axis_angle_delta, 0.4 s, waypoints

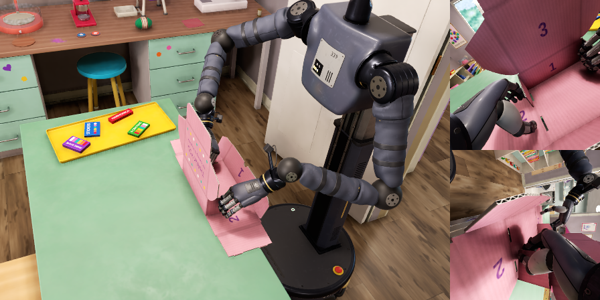R 513 -61 870, 60 21 -78, -34 94 -1, 0, tips 21 47 120, 20 59 125, 4 53 122, -12 54 122, -28 56 109. L 487 159 889, 16 -23 -96, -98 7 -18, 56, tips 15 -11 124, 19 -81 125, 4 -83 125, -12 -83 121, -28 -85 109. Base. Camera 941 918 1853, -36 -67 -64, -91 42 7

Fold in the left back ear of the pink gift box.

right position: -0.3 0.5 -1.7; rotation: -0.14 0.81 0.57 1.7; thumb: 0.0 3.0 -1.9; index: -0.1 -2.4 -1.1; middle: 0.0 -0.4 -0.2; ring: 0.0 0.0 0.0; little: 0.0 0.0 0.0
left position: 2.2 -4.8 -0.2; rotation: -0.82 0.15 0.55 3.4; gripper: 5.7; thumb: 0.0 0.0 0.0; index: 0.4 -0.2 0.0; middle: 0.0 0.0 0.0; ring: 0.0 0.0 0.0; little: 0.0 0.0 0.0
base: 0.0 0.0 0.0
